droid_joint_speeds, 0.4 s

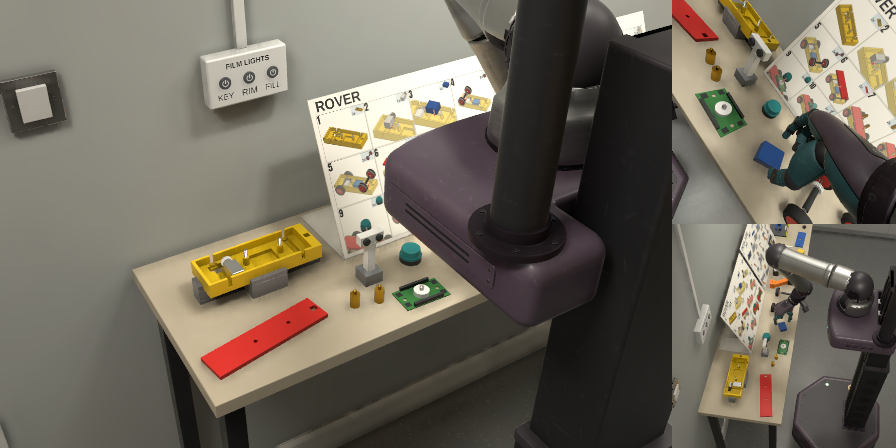R joints 20 91 -28 100 -55 -65 12, 371 -187 56, 0 0 -100, 90 43 0, 34, tips 15 13 125, 15 81 125, 6 44 74, -10 40 66, -22 39 59. Torso joints 936. Base. Camera -474 589 884, 71 -41 -57, -51 -86 -1

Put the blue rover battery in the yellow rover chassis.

[0.03, 0.13, 0.04, -0.14, 0.05, 0.04, -0.02, 0.64, 0.000, 0.000, 0.000, 0.000, 0.000, 0.000, 0.000, 0.000, 0.000, 0.000, 0.000, 0.000, 0.000, 0.000, 0.000, 0.000, 0.000, 0.000, 0.000]
